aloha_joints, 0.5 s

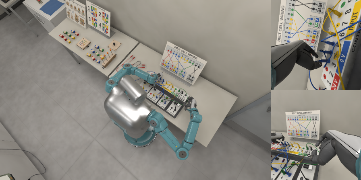R joints -30 61 53 131 98 -60 38, 376 -323 1061, 6 71 -70, 100 -9 0, 9, tips 17 30 106, 18 64 108, 7 44 75. L joints 69 17 -78 112 16 -103 45, 497 53 936, 24 41 -88, -91 41 -6, 9, tips 15 -30 124, 15 -64 125, 6 -43 74. Torso joints 298. Base. Camera -136 -397 2387, 23 34 -91, 62 -77 -13
[1.206, 0.298, -1.363, 1.958, 0.276, -1.790, 0.793, 0.09, 0.015, -0.030, 0.124, 0.015, -0.064, 0.125, 0.006, -0.043, 0.074, -0.530, 1.063, 0.920, 2.292, 1.716, -1.045, 0.660, 0.09, 0.017, 0.030, 0.106, 0.018, 0.064, 0.108, 0.007, 0.044, 0.075, 0.298, 0.000, 0.000, 0.000]

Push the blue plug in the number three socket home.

[1.305, 0.271, -1.348, 2.004, 0.335, -1.886, 0.726, 0.09, 0.015, -0.029, 0.124, 0.015, -0.064, 0.125, 0.006, -0.043, 0.074, -0.530, 1.063, 0.920, 2.292, 1.717, -1.045, 0.660, 0.09, 0.017, 0.030, 0.106, 0.018, 0.064, 0.108, 0.007, 0.044, 0.075, 0.298, 0.000, 0.000, 0.000]
